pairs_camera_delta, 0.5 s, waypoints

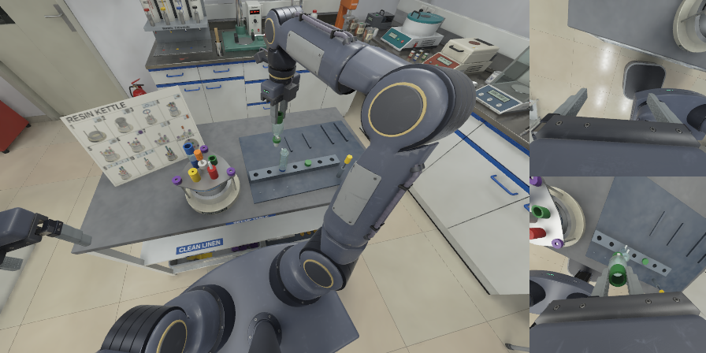R 43 -189 561, 0 57 82, 70 -59 41, 28. L -427 149 350, 0 57 82, 93 -31 22, 110. Base. Head -22 55. Camera 659, 0 -57 -82

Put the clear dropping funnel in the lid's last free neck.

R: position x=-202 y=+18 z=-25 rotation rx=+0.2 ry=+8.0 rz=+12.0 grip=-28 | L: position x=-1 y=+0 z=+0 rotation rx=+0.0 ry=+0.1 rz=+0.0 | base forward=+0 left=+0 turn_left=+0.0
